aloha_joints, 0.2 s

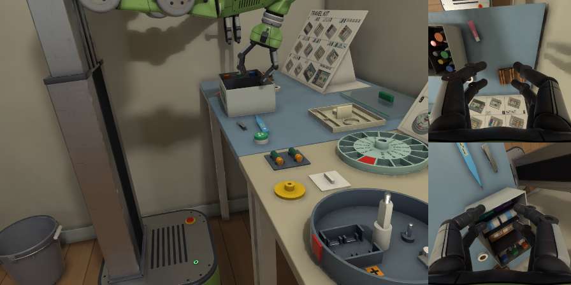R joints -9 -17 85 27 128 152 -29, 416 -97 930, -35 13 -93, -85 36 38, 48, tips 18 -32 147, 18 32 147, -18 33 147, -18 -33 147. L joints 15 -31 90 54 62 -150 -48, 439 291 995, 0 -1 -100, 8 100 -1, 45, tips 19 30 147, 18 -30 146, -18 -31 146, -18 31 147. Torso joints 773. Base. Camera 167 -1030 1147, 10 91 -41, 98 -16 -11
[0.257, -0.543, 1.575, 0.945, 1.078, -2.610, -0.836, 0.35, 0.019, 0.030, 0.147, 0.018, -0.030, 0.146, -0.018, -0.031, 0.146, -0.018, 0.031, 0.147, -0.155, -0.295, 1.490, 0.473, 2.234, 2.661, -0.507, 0.38, 0.018, -0.032, 0.147, 0.018, 0.032, 0.147, -0.018, 0.033, 0.147, -0.018, -0.033, 0.147, 0.773, 0.000, 0.000, 0.000]

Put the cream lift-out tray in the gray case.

[0.256, -0.540, 1.573, 0.943, 1.077, -2.610, -0.836, 0.35, 0.019, 0.031, 0.147, 0.018, -0.030, 0.146, -0.018, -0.031, 0.146, -0.018, 0.031, 0.147, -0.063, -0.198, 1.346, 0.580, 2.276, 2.602, -0.329, 0.21, 0.018, -0.020, 0.147, 0.018, 0.020, 0.147, -0.018, 0.021, 0.147, -0.018, -0.020, 0.147, 0.773, 0.000, 0.000, 0.000]
